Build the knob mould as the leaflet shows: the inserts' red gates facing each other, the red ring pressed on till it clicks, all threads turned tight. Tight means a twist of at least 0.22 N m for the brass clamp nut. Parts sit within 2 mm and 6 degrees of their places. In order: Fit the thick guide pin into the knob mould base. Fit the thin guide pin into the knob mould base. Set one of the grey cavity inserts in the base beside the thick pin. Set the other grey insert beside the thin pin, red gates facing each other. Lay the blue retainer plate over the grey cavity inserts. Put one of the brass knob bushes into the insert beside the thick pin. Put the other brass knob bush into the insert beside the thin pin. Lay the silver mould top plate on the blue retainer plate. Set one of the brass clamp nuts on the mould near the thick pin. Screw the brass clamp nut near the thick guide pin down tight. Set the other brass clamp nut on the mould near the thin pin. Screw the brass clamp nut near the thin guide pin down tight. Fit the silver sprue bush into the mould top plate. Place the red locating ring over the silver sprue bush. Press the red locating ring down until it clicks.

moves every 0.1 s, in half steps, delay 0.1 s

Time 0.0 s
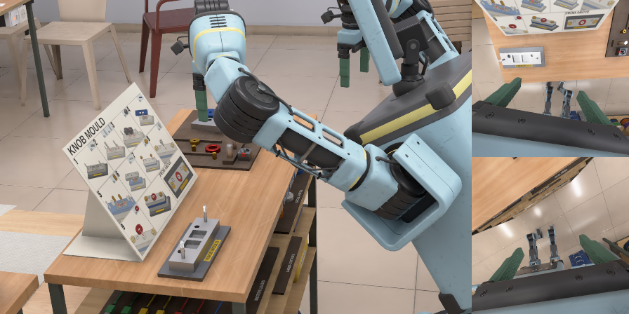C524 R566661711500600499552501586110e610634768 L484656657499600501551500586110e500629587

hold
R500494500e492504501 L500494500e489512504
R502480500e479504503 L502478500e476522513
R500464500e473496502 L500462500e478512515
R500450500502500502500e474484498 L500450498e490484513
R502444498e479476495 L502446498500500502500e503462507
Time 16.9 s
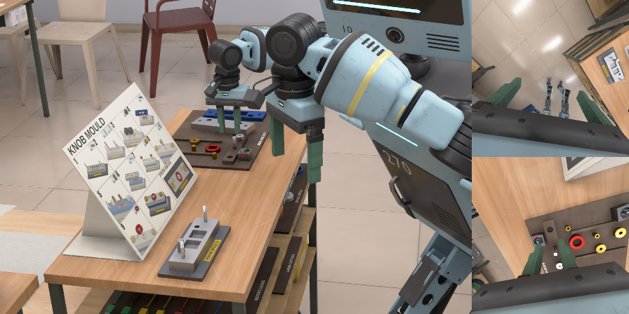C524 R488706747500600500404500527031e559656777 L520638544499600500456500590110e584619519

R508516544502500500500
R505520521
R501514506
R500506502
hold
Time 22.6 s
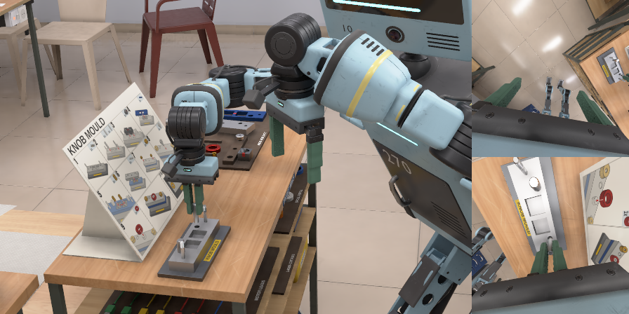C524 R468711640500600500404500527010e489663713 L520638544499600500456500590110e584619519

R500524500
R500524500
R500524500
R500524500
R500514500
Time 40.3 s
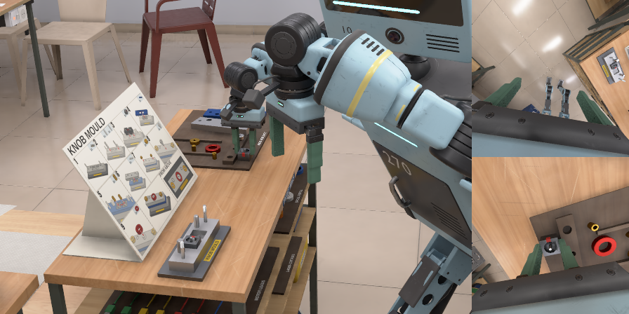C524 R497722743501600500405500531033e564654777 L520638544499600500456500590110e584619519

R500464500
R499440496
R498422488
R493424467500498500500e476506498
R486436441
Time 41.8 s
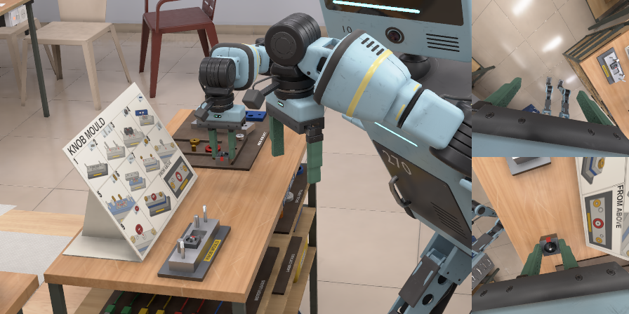C524 R482701686501600500404501529033e513659755 L520638544499600500456500590110e584619519

R475498395e424504414
R475500395500498500500e432506413
R475498395
R475500395
R475500395
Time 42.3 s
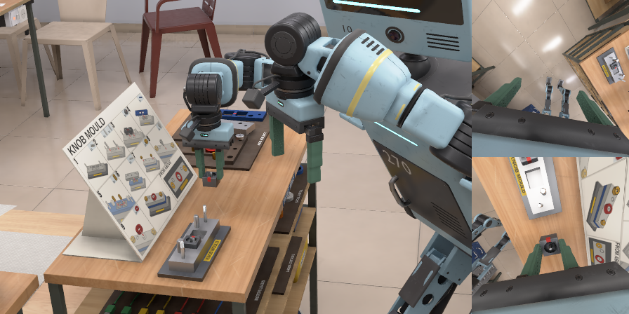C524 R475701658500600501404500528033e495661730 L520638544499600500456500590110e584619519

R475498397
R476504401498498502500
R477512410
R483532437e488508442
R489548464e495512467
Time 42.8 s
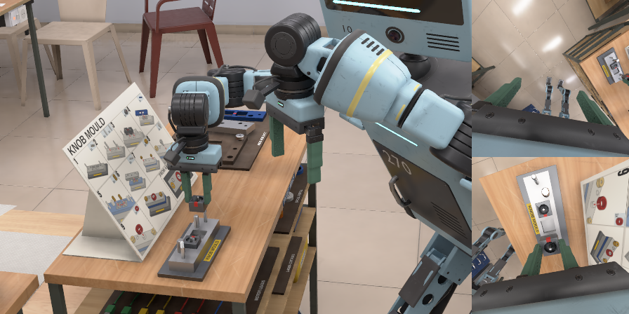C524 R469704633500600500404500527033e488662707 L520638544499600500456500590110e584619519

R496548485
R499538496
R500522500
R500512502
hold
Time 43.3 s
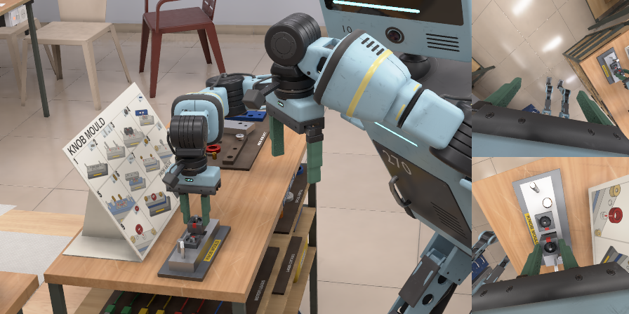C524 R469713631500600500404500527033e488666705 L520638544499600500456500590110e584619519

hold
hold
R500506500500500498500
R500514500
R500516500
R500516500
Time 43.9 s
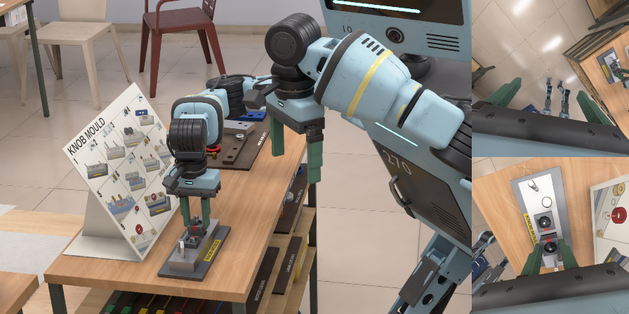C524 R469715631501600500404501527033e488667705 L520638544499600500456500590110e584619519

R500516500
R500520500
R500510500
R500502500
hold
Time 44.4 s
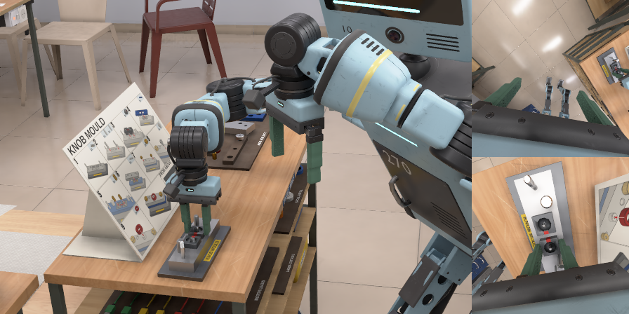C524 R469719631500600500404500527033e488668705 L520638544499600500456500590110e584619519

hold
R500502500502500500513
hold
R500502500500500500500
hold
R500498500
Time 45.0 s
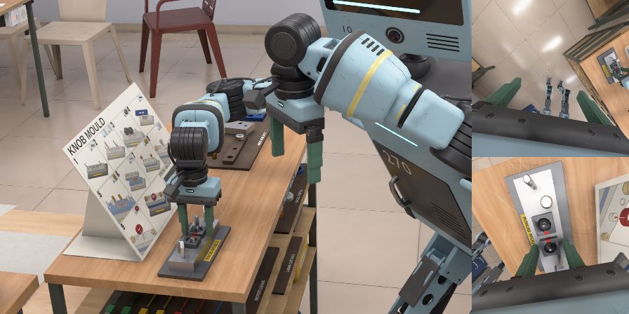C524 R469719631500600500404500527046e488669705 L520638544499600500456500590110e584619519

R500482500
R500464502
R501448510
R503442523500502500528
R503454533500520500500
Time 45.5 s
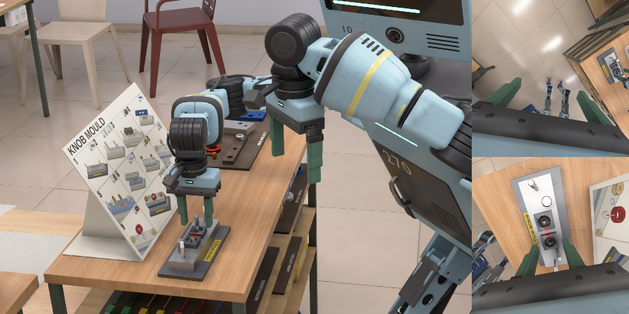C524 R469711633500600500404500527049e488664707 L520638544499600500456500590110e584619519

R506476543500540498500e506486539
R507492564500554498500e513492561
R508498584502564500500e521498576
R510502593502566500500e529502587
R510500595500566500500e535498588
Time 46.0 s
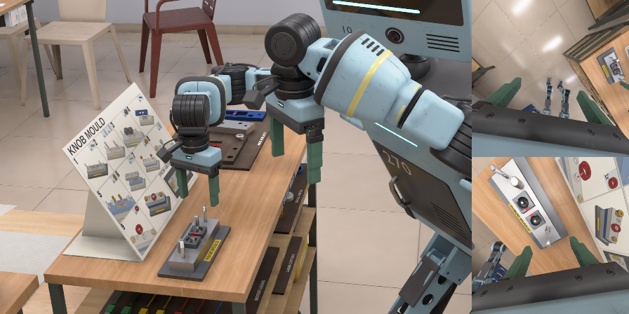C524 R471706649500600501425500566074e492663724 L520638544499600500456500590110e584619519

R508500594500568498500e540496585
R509500592500568498500e545494581
R510502593502566500500
R510502595502566500500
R510500595500566498500
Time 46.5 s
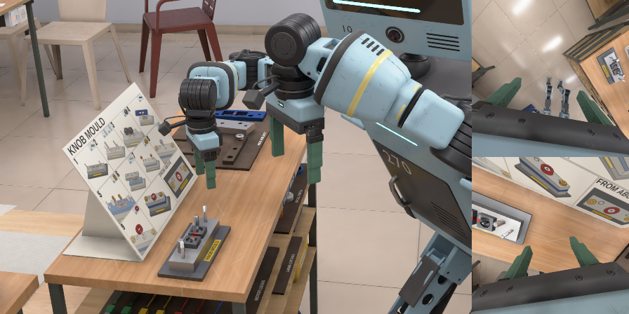C524 R474706675500600500478500597074e505661746 L520638544499600500456500590110e584619519

R510500593500566498500
R509500592500568500500
R509500592500568500500
R510500595502566500500
R510500593502566498500
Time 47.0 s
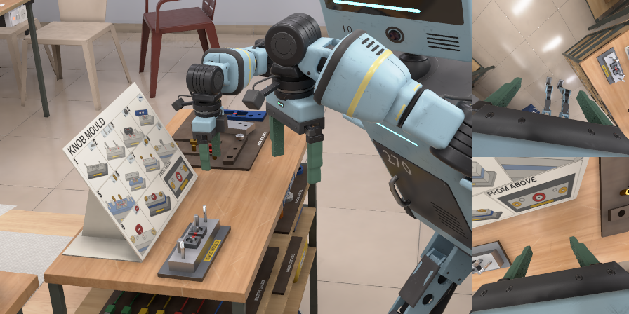C524 R476706700500600500540500592074e523658763 L520638544499600500456500590110e584619519

R509500592500566498500
R509500592500566500500
R510500595500566500500e568490532
R510500595500566500500
R509500592500566500500
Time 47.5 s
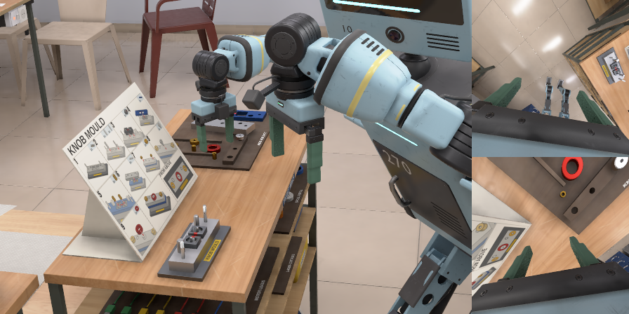C524 R479706725501600500586499551074e542655773 L520638544499600500456500590110e584619519

R509500592502566500500
R509500592502568500500
R508500594500566500500e547496511
R508500594500566500500e539498508
R510502595500566500500e536494505
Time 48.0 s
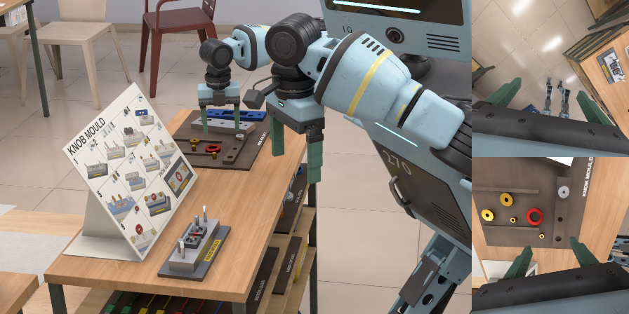C524 R482706751500600500600500491074e555653776 L520638544499600500456500590110e584619519

R510502593502566498500e530496504
R509500592502566500500
R509500592500566500500
R508500594500566500500
R508500594500566500500
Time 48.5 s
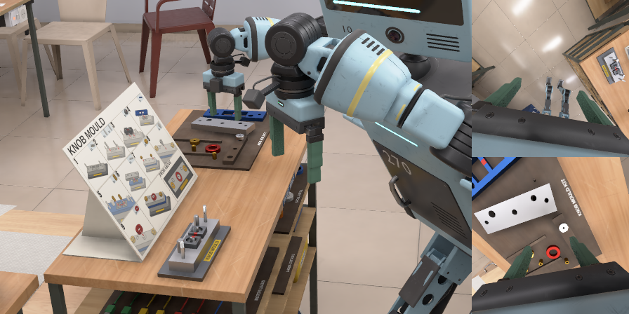C524 R485706776501600499575499434074e561651777 L520638544499600500456500590110e584619519

R508500594502568500500e504504501
R508500594502568500500
R508500594502566500500
R509502592500566500500
R507502588500566500500
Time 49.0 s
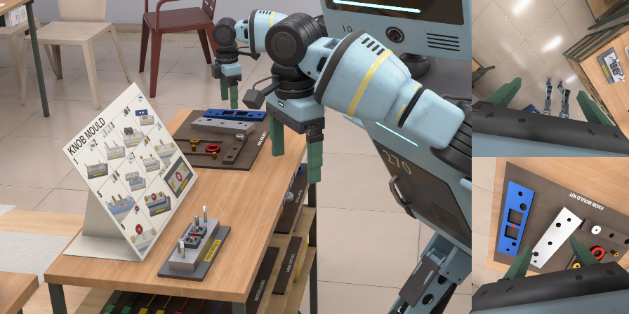C524 R487706802500600500522500402074e559651777 L520638544499600500456500590110e584619519

R506504572502564498500
R504510553502558500500
R503526545502538500500
R504542541
R500544528
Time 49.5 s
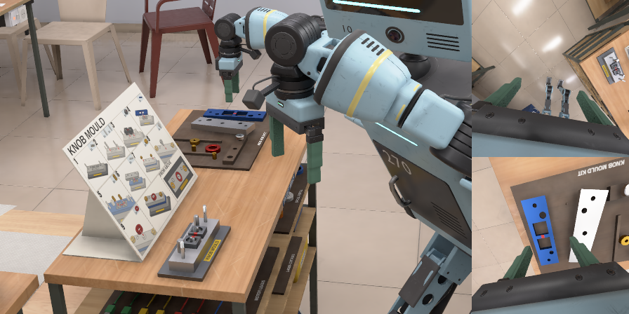C524 R489710818500600500474500403074e552653775 L520638544499600500456500590110e584619519

R500536512
R500522502
R500512500
R500506500500500500500
hold
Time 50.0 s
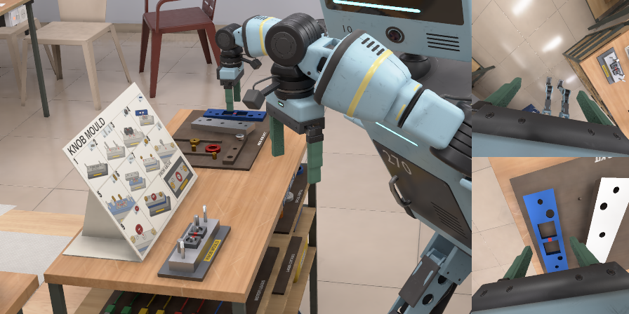C524 R489717821500600500474501403074e551654775 L520638544499600500456500590110e584619519

R498500500
hold
R500502500
R502510500
R504520501
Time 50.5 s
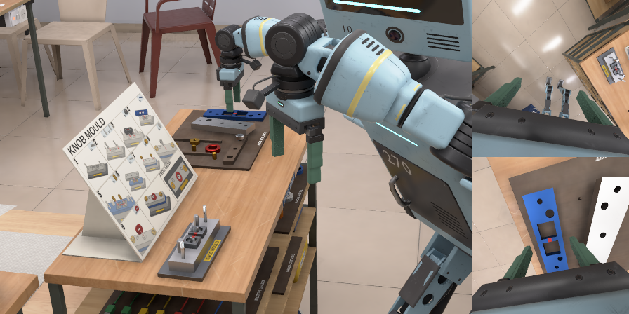C524 R489718821500600500474500403074e551654775 L520638544499600500456500590110e584619519

R504526501
R502528500
R500524500
R500520500500500500460e500514500
R500510500500500500460e500510500
